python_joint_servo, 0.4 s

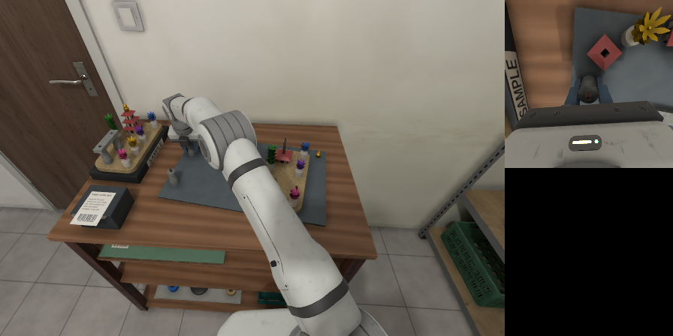R joints -29 60 53 -8 57 36, 734 351 27, 21 -1 -98, -5 -100 0, 28. Torso joints 437. Camera 5 147 651, 71 -3 -71, -5 -100 0
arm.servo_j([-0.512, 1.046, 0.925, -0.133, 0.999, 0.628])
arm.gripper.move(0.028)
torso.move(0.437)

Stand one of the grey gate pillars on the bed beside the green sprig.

arm.servo_j([-0.492, 0.916, 1.042, -0.128, 1.008, 0.604])
arm.gripper.move(0.000)
